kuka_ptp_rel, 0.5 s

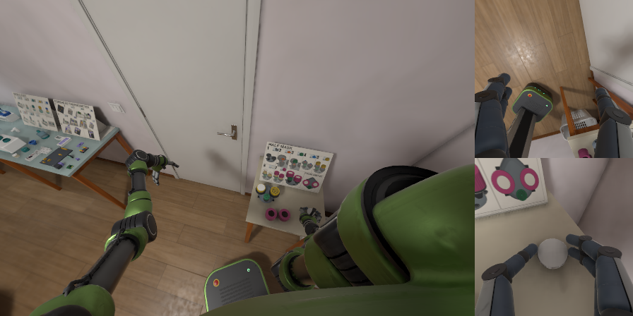R joints 74 -10 67 74 -50 -2, 296 -574 845, 40 -73 -56, -81 -56 15, 45, tips 0 -34 146, 12 27 147, -12 29 147. L joints 6 35 55 38 -71 110, 717 221 1031, 5 0 -100, 55 -84 3, 126, tips 0 75 145, 12 -74 147, -12 -74 147. Torso joints 833. Base. Camera 106 -24 1832, 59 -19 -79, -30 -95 0

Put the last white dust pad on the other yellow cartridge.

R: PTP_REL {A1 -12.56, A2 -3.44, A3 10.83, A4 -5.91, A5 -7.05, A6 5.99}
R: GRIP(42.6)
R: SET_thumb({thumb_x 0.0, thumb_y 0.9, thumb_z -0.9})
